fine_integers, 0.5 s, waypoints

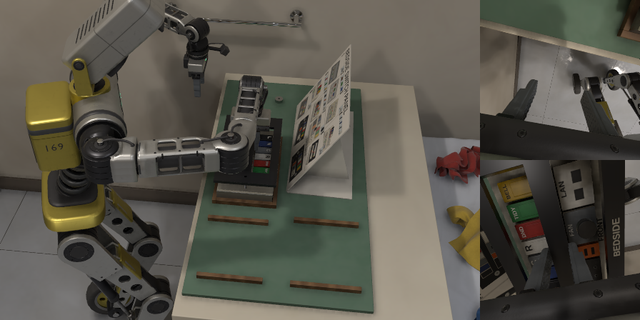R 465 4 111, 0 -1 -100, -94 34 0, 26. L 370 301 130, 0 0 -100, -34 -94 0, 65. Base. Camera 99 -1337 1311, 18 72 -67, 97 -24 1
46513,444,11076,18018,-25688,65,2615,36997,30084,12988,-30950,5378,0,6459,0,0,0

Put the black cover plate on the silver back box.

46513,444,10076,18007,-25716,31,48,36981,30067,13011,-30901,5517,-36,6459,0,-4,-1
